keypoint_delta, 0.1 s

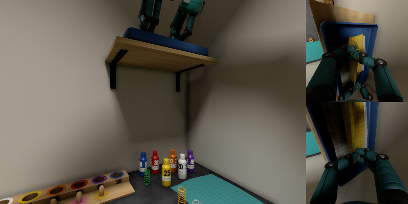R 88 -222 488, -29 78 55, -37 -62 69, 0, tips 0 -5 142, 12 5 144, -12 6 144. L -31 -222 421, -29 78 55, -36 -62 69, 0, tips 0 -1 140, 12 -11 145, -12 -9 145. Base. Head 0 0. Camera 280, 0 0 100, 100 0 0

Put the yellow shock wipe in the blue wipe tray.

R501501499501500498501501498t500523485i500482490m500481490 L500501499501500498501500498t500482488i500519491m500518491
